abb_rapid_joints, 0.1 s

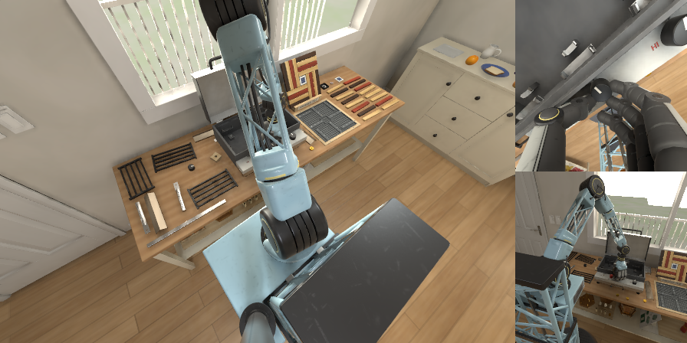R joints 11 42 -28 120 30 33 75, 476 -307 139, -13 3 -99, -71 -70 7, 16, tips 0 -21 174, 30 22 178, 0 18 178, -30 4 173. Torso joints 596. Base. Camera -4 161 953, 42 -32 -85, -60 -80 0
MoveAbsJ [11.4,41.5,-28.4,120.4,29.7,32.7,74.8], vmax, fine, tool0;
g_MoveTo 15.7;
Set_thumb [0.0,-20.8,174.5];
Set_index [30.3,21.8,177.7];
Set_middle [0.0,18.1,177.9];
Set_ring [-30.3,4.4,172.9];
Set_torso [596.5];
Set_base [0.0,0.0,0.0];

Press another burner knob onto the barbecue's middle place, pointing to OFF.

MoveAbsJ [11.5,41.4,-28.4,120.4,29.6,33.3,74.8], vmax, fine, tool0;
g_MoveTo 0.7;
Set_thumb [0.0,-4.4,167.5];
Set_index [30.3,10.4,174.3];
Set_middle [0.0,8.7,174.0];
Set_ring [-30.3,6.4,172.9];
Set_base [-0.2,0.0,0.0];
